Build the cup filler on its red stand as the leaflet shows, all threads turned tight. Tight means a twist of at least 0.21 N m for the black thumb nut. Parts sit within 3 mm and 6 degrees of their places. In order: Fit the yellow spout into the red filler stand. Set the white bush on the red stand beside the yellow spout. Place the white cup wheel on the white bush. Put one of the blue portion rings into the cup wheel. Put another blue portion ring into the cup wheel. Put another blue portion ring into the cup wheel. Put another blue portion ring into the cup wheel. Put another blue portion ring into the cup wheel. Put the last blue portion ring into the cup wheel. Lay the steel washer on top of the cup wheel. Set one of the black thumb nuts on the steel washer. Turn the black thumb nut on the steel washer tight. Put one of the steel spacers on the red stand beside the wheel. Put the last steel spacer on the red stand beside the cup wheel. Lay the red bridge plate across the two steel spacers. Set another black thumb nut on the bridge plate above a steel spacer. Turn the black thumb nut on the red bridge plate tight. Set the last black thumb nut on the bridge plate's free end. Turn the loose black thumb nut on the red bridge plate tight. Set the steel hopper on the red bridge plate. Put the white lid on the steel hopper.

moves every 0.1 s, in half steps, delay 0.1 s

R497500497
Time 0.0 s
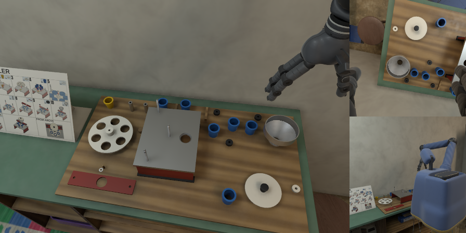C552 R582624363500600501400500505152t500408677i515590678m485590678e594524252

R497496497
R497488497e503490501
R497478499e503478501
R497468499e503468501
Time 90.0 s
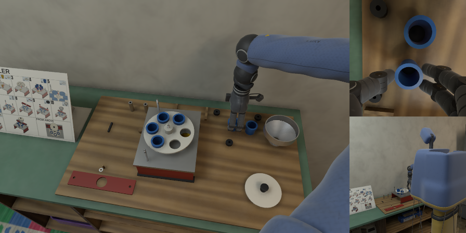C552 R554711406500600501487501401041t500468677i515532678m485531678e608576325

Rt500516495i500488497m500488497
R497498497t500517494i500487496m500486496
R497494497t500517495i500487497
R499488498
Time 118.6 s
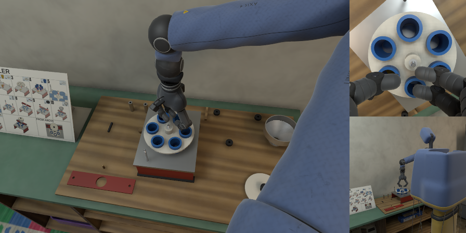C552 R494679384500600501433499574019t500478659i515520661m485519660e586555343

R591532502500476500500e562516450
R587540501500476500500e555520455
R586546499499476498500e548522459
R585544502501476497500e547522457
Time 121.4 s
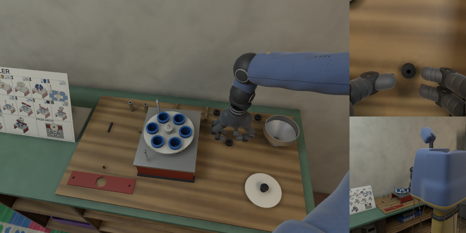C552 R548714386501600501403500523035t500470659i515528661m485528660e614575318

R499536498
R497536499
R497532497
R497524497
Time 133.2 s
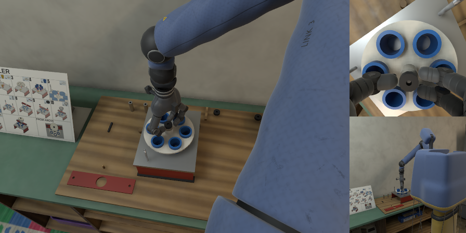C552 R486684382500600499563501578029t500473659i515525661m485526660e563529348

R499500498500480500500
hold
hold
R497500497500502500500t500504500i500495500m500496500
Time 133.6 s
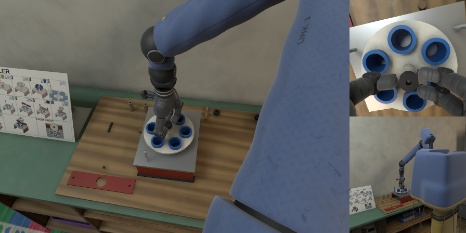C552 R487684382500600499541501591029t500473659i515525661m485526660e562527348

Rt500505500m500495500e515514499
R497502499500502500500i500494500m500495500e521522499
R499502498500504500500t500499500i500499500m500499500e521526499
R497500499500506500500t500503498i500496498m500497498e521526499
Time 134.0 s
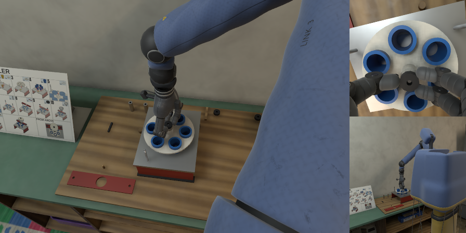C552 R486684382500600499542501591022t500477659i515521661m485522660e564530348

R497502499500514500500t500509495i500493496m500493496e525534500
R496502499500546500500t500514492i500489494m500489494e532544500
R496500499499578498500t500512494m500490496
R497500499499594498500t500512494i500489495m500490496
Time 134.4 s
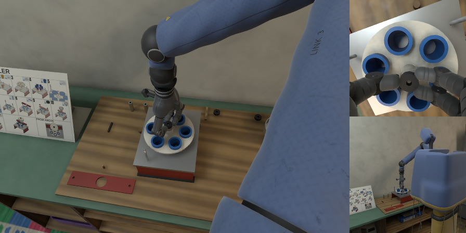C552 R486684382499600499557501582019t500478657i515519659m485520659e570537348

R496500499501596497500i500490496
R496500501502596499500t500511495e516522497
R496500501500596500500t500510496i500491497m500492497
R497500499500596500500t500509496i500492497
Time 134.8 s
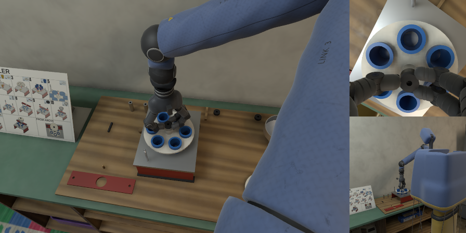C552 R486684382499600500597501525018t500478657i515519659m485520659e574543348

R498500501499596498500m500493497e513524500
R498500501499598498500t500507497i500493497
R498500501499596498500m500494498e508518499
R498500501499596498500i500494497
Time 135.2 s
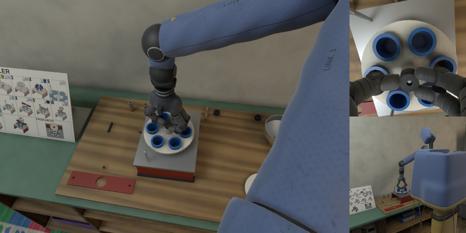C552 R486684383499600500589501454019t500478658i515519660m485520660e576548348

R497500499501596497500t500506497
R497502499502596499500e510522499
R497502499500596500500
R497500499499592498500e506516500
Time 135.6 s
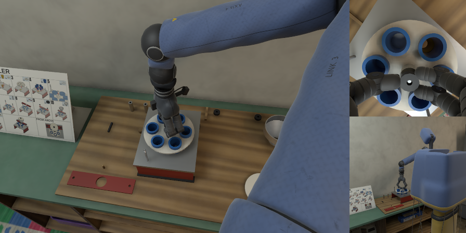C552 R487684383500600501536501407019t500478658i515520660m485520660e578553347

R497500499499590498500e500502500
R497500499499592498500e498498501
R497500499499594498500
R497502499501596497500e506512500
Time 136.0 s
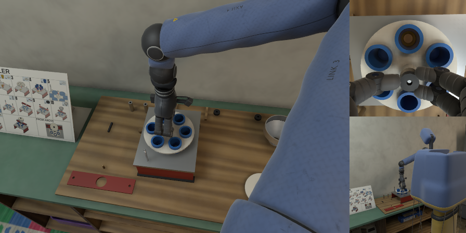C552 R487684383500600501477501403019t500478658i515520660m485520660e579554347

R497500499501596497500
R497500499499596498500
R497502499500596500500e510516497
R497502497500596500500
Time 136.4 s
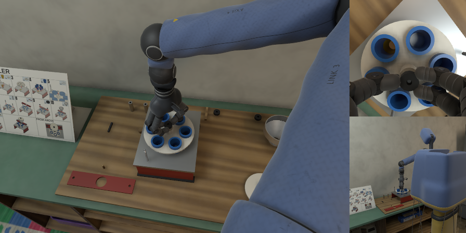C552 R487684383501600501418501443019t500478658i515520660m485520660e580558347

R497500497499596498500
R497500499499596498500e503520501
R495502497499596498500
R495500497500596500500e504518499
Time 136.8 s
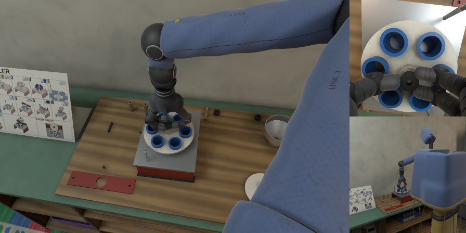C552 R487684382501600500402501520019t500478658i515519660m485520660e581562347

R497500499500596500500
R495500497499596498500e506516498
R495500497499598498500
R496500499499596498500e506514498
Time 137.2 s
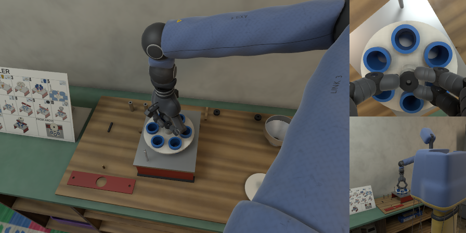C552 R487684382500600499433501574019t500477658i515519660m485519660e582566347

R496500499500596500500
R495500497500570500500
R495500497500534500500
hold
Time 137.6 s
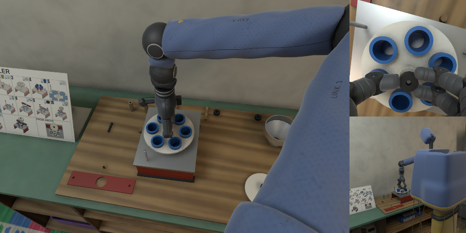C552 R487684382500600499501501600019t500477658i515519660m485519660e584570347

hold
Ri500496498m500496498
Rt500503499i500498499m500498499e494484502
R497500499500496500500t500499500i500501500m500499500e492470501
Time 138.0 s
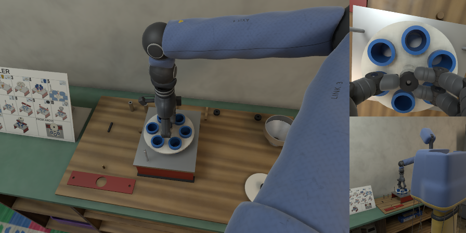C552 R487684382499600499505501600019t500477658i515519660m485519660e584570347

R497500499500490500500t500498500i500501500m500501500e492470501
R497500497500480500500t500497500i500503500m500503500e494476500
R499502498500450500500t500497500i500504500m500504500
R501502497500420500500i500503500e494482502
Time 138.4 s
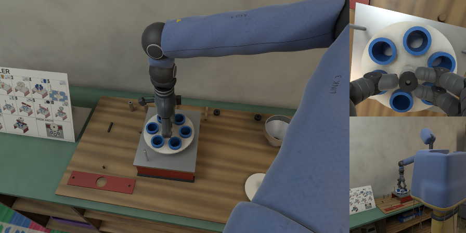C552 R487684382500600499500501600023t500475658i515520660m485520660e582564347

R501500497500406500500t500499500i500503500m500503500
R499500498501402502500i500502500e494478500
R499502498501404502500t500501500
R500500500500404500500
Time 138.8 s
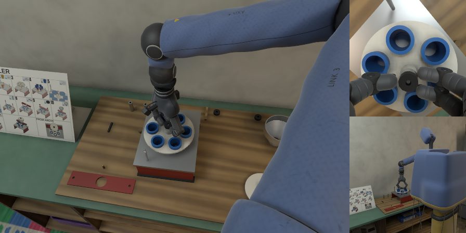C552 R487685382500600499437501578029t500473658i515524660m485524660e581560347

R498498501500404500500e492480502
R497500499500406500500
R497500499501404502500e494480500
R498502501501406502500
